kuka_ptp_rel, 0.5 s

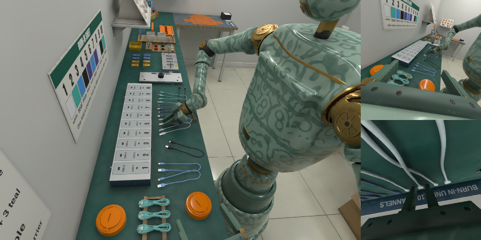R joints 58 54 -110 111 4 -69 -51, 442 -262 16, 76 0 -65, 0 100 0, 23. L joints 3 52 4 94 157 -92 123, 408 312 227, 22 -95 -21, -97 -23 -1, 110. Torso joints 382. Base. Camera 532 495 717, -17 -73 -66, -99 15 9

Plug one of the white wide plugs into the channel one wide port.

R: PTP_REL {A1 -0.34, A2 -0.22, A3 0.08, A4 -0.28, A5 -0.60, A6 -0.36, A7 0.37}
R: GRIP(0.0)
